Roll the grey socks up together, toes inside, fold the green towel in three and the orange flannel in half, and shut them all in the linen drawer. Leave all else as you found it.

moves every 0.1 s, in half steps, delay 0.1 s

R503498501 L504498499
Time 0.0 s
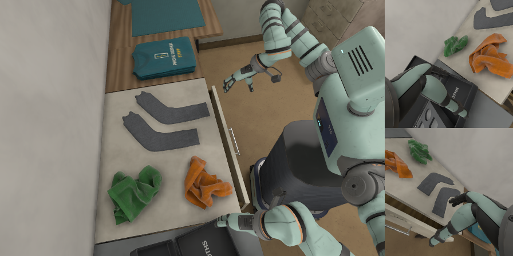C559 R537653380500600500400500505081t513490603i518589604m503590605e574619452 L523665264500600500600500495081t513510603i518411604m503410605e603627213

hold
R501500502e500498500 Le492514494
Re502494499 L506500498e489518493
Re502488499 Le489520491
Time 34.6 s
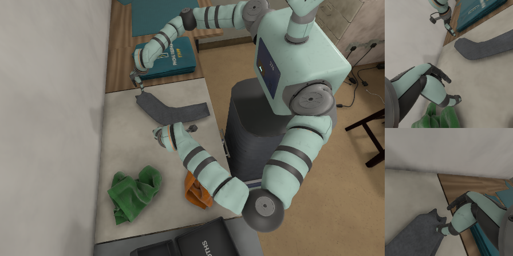C559 R424688419501597476428517567028t513512605i513568606m505537562e489635472 L465672334500600500576500435023t513485604i513436605m506464562e534623267

hold
R503504501
R504512501
R504520501
R504526501
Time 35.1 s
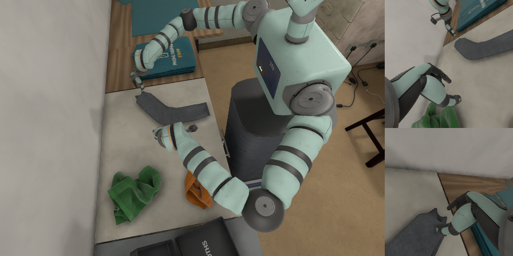C559 R424689419501597476428518567028t513512605i513568606m505537562e489636472 L465672334500600500576500435023t513485604i513436605m506464562e534623267

R504532501
R504534501
R503530501
R503524501
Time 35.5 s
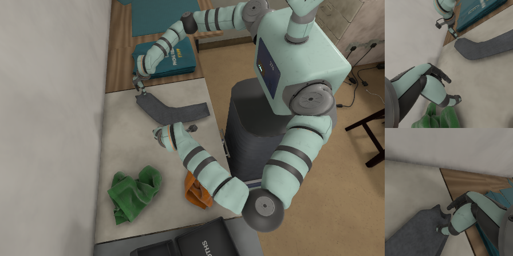C559 R425697419501597476428518567028t513512605i513568606m505537562e490640471 L465672334500600500576500435023t513485604i513436605m506464562e534623267

R503516501
R502508499i500499500
R502502499
Rt500503500i500497500
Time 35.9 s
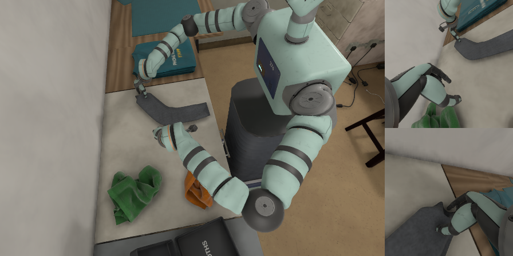C559 R425701419501597476428517567028t513512605i512568606m505537562e490642470 L465672334500600500576500435023t513485604i513436605m506464562e534623267

R504502499497500499500t500505500i500496500
R506502498t501509499i501491499m500500498
R508502498497500497500t501513498i502486498m500500497
R505502496t500510498i501489498
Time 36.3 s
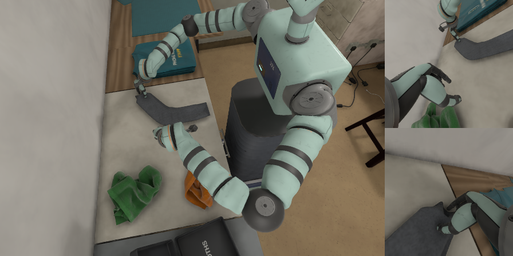C559 R425701419501597475428518567023t513516605i513565605m505537562e491642470 L465672334500600500576500435023t513485604i513436605m506464562e534623267

R505500496t500511498i501490498m500500497
R506496498497500499500t500505499i500495499m500500497
R506496498497500497500t500507499i500494499
Rt500503500i500497500m500500497
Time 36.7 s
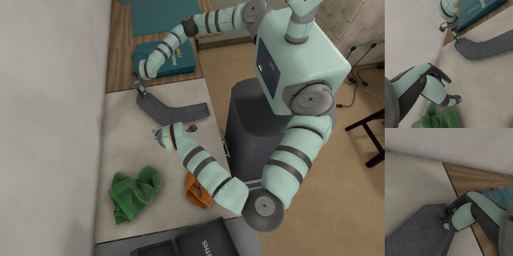C559 R426702418502596474428520567004t513528603i514552603m505537558e491643470 L465672334500600500576500435023t513485604i513436605m506464562e534623267

R504498499499500498500t499497502i499503502m500500505
R506498498497500499500t499498502i499503502
R506498498497500499500t499499502i499501502
R506500498t500503501i500499501
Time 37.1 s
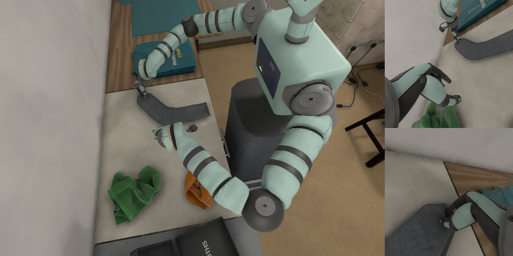C559 R426702417504596472429522567004t513528604i513552604m506536560e491643470 L465672334500600500576500435023t513485604i513436605m506464562e534623267

R506500498499500496500t500504500i500497500
Rt500505500i500496500
Rt500505500i500496500
R504500499t500505500i500496501
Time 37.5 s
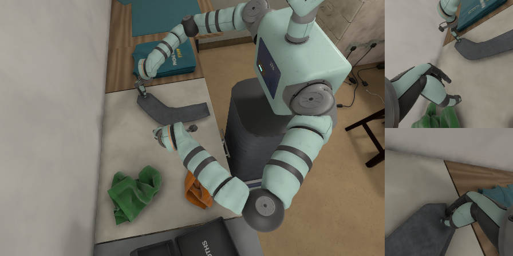C559 R427702417506596472429524566000t513531605i513550605m506537562e491643470 L465672334500600500576500435023t513485604i513436605m506464562e534623267

Rt500506500i501496500
R504500499t500506500i501494500
R504494499501498502500t500508499i501493498
R507486496503498503500
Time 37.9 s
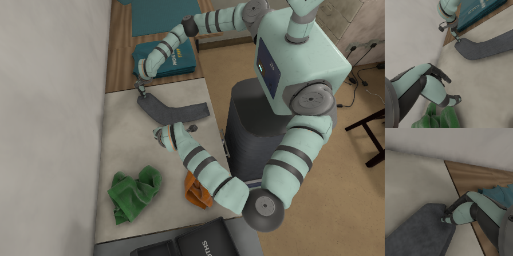C559 R427701417506596472429524566000t513533606i514547606m506537562e491643470 L465672334500600500576500435023t513485604i513436605m506464562e534623267

R510472493508500506500t500508498i501492498
R513462488512500511500t501514496i502487496m500500499
R520458483517500514500t501519493i503482493m500500497
R524460478524500516500t502521493i504481493
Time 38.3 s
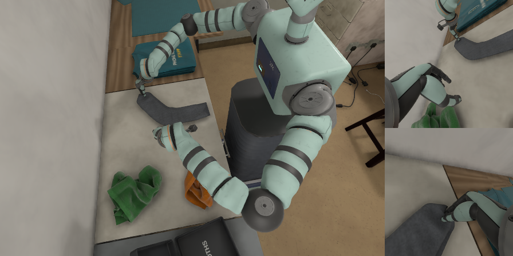C559 R428697415501597477428517567000t513534606i513547606m505537562e490640470 L465672334500600500576500435023t513485604i513436605m506464562e534623267

R528464474528500521500m500500497e483482468
R531472471528500523500i501481492m500500497
R532480469530500522500
R534488468530500522500m500500497e494520447
